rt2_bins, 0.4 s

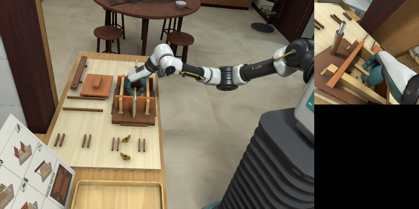R 523 -485 73, 1 -4 -100, 98 -20 2, 18, tips 16 29 124, 22 62 125, 4 62 125, -12 61 121, -27 59 109. Base. Camera 776 415 777, -29 -72 -63, -95 30 10

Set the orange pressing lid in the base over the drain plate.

0 128 129 182 128 128 128 129 127 120 128 128 138 128 128 138 128 128 139 128 128 142 128 128 128 128
